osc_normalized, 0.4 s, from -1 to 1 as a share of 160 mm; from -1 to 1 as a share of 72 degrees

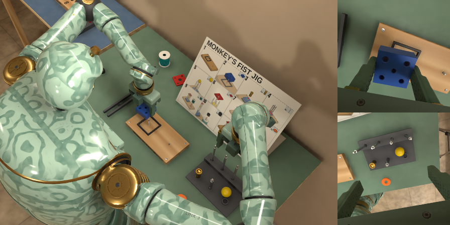R 380 -345 247, -1 1 -100, -1 -100 -1, 110. L 362 48 101, 1 1 -100, 11 -99 -1, 56. Base. Camera -83 -549 1158, 39 41 -83, 73 -68 1

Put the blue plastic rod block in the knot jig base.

[0.000, 0.000, 0.000, 0.000, 0.000, 0.000, -1.00, -0.063, -0.094, -0.097, 0.001, 0.001, -0.072, 0.17, 0.000, 0.000, 0.000]
